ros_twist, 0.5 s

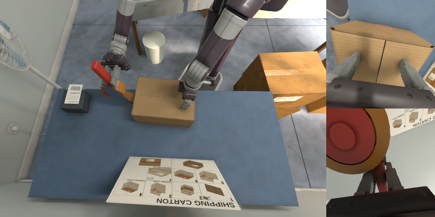R 690 -253 270, 92 40 1, -40 90 19, 27. L 546 32 154, 6 -9 -99, 91 41 1, 92. Base. Camera 849 106 825, -29 -19 -94, -50 87 -2

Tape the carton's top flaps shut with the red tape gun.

right_twist: {linear: {x: -0.008, y: 0.018, z: -0.006}, angular: {x: 0.04, y: 0.02, z: -0.01}}
right_gripper: {position: 0.000}
left_twist: {linear: {x: 0.000, y: 0.000, z: 0.000}, angular: {x: 0.00, y: 0.00, z: 0.00}}
left_gripper: {position: 0.093}
cmd_vel: {linear: {x: 0.000, y: 0.000}, angular: {z: 0.000}}
